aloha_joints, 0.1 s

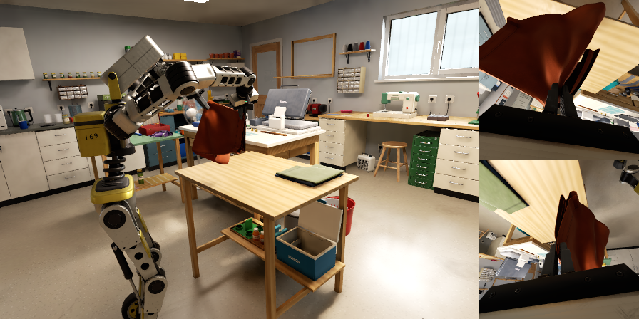R joints 128 38 -127 76 -26 63 103, 544 -141 399, 15 63 -77, -98 -3 -21, 7. L joints 135 26 -102 112 95 -82 -77, 436 66 430, 58 6 -81, -28 95 -14, 7. Torso joints 467. Base. Camera 86 -1297 549, 34 90 -27, 93 -36 -5
[2.365, 0.452, -1.789, 1.956, 1.657, -1.438, -1.348, 0.06, 2.234, 0.658, -2.210, 1.329, -0.457, 1.093, 1.797, 0.06, 0.467, 0.000, 0.000, 0.000]

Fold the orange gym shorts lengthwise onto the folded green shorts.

[2.369, 0.451, -1.797, 1.998, 1.626, -1.427, -1.291, 0.05, 2.260, 0.625, -2.168, 1.283, -0.539, 1.217, 1.841, 0.07, 0.468, 0.000, 0.000, 0.000]
